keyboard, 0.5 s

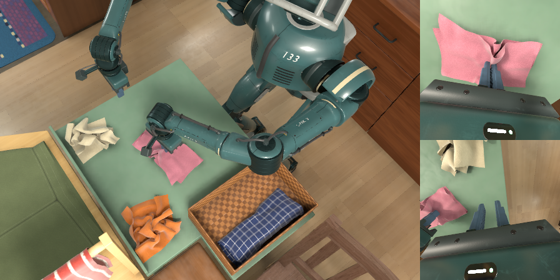R -243 1102 675, 0 100 1, -60 0 80, 22. L -90 1187 520, 1 100 1, -71 0 70, 3. Base. Camera 1212, 4 91 42, 100 -4 0

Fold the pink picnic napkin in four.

L> a3 r48 w3 j1 z3
